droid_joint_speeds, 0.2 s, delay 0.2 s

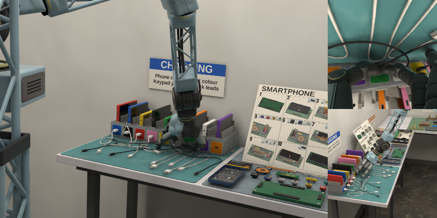R joints 58 65 20 97 -67 -13 -60, 716 -456 23, 63 0 -78, 20 97 15, 0, tips 0 -13 156, 30 99 175, 0 6 158, -30 99 174. Torso joints 645. Camera -938 -542 495, 97 10 -20, 12 -99 5

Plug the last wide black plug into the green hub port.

[-0.01, -0.03, -0.03, 0.04, 0.04, -0.04, -0.03, 0.85, 0.000, -0.017, 0.005, 0.000, 0.028, -0.026, 0.000, 0.005, -0.001, 0.000, 0.036, -0.026, 0.000]
